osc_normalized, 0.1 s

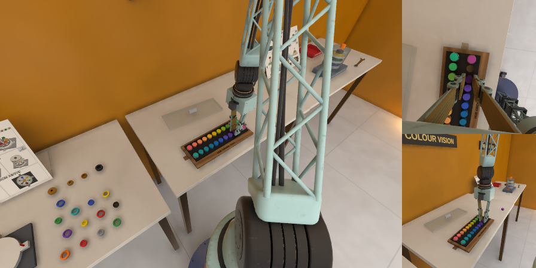R 481 -371 913, -1 0 -100, -100 0 1, 23. Camera 44 165 1645, 53 -38 -76, -58 -81 0

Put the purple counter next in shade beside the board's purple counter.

[-0.001, 0.000, -0.013, 0.000, 0.000, 0.000, 0.57]
